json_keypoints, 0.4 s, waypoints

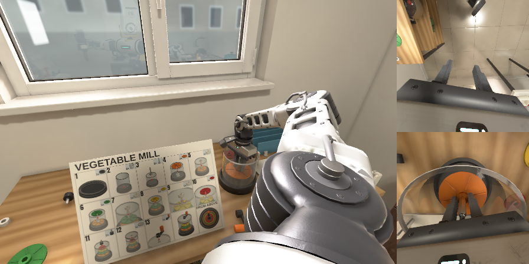R 215 -698 869, 0 1 -100, 86 -51 0, 25. L 350 250 1139, 0 0 -100, -50 87 0, 49. Base. Head -62 29. Camera 82 -80 1377, 41 -77 -49, -88 -47 0
{"right": {"points": [215.3, -698.6, 989.3, 195.9, -686.0, 869.4, 234.8, -709.0, 869.2]}, "left": {"points": [350.1, 250.3, 1258.7, 333.1, 280.2, 1138.7, 367.6, 220.5, 1138.7]}, "base": [0.0, 0.0, 0.000], "head": [-1.083, 0.510]}

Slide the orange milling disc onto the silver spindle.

{"right": {"points": [215.0, -698.2, 978.5, 206.3, -692.1, 858.6, 223.8, -702.4, 858.5]}, "left": {"points": [350.2, 250.4, 1258.6, 333.1, 280.3, 1138.6, 367.7, 220.6, 1138.7]}}
